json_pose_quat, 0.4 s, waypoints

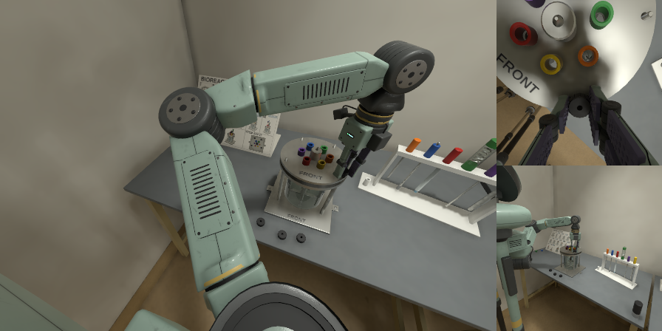R 638 -78 1006, 0 0 -100, 74 -68 -1, 24. Base. Head 22 45. Camera 232 30 1352, 66 26 -70, 37 -93 0
{"arm": {"position": [0.638, -0.078, 1.006], "rotation": [0.003, -0.915, -0.403, 0.001], "gripper": 0.024}, "base": [0.000, 0.000, 0.000], "head": [0.378, 0.778]}

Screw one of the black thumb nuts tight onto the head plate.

{"arm": {"position": [0.639, -0.078, 1.006], "rotation": [0.003, -0.999, 0.040, 0.000], "gripper": 0.015}}
